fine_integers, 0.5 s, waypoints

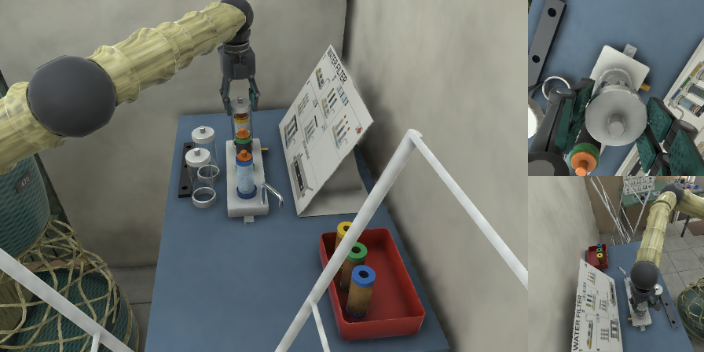R 701 251 179, 0 1 -100, 94 35 0, 56. Camera 870 -714 721, -9 77 -63, 100 9 -3
70123,25092,17896,-17840,-25752,-155,5643

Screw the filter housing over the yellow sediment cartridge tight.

70054,25110,17854,-28669,-12696,-23,4349
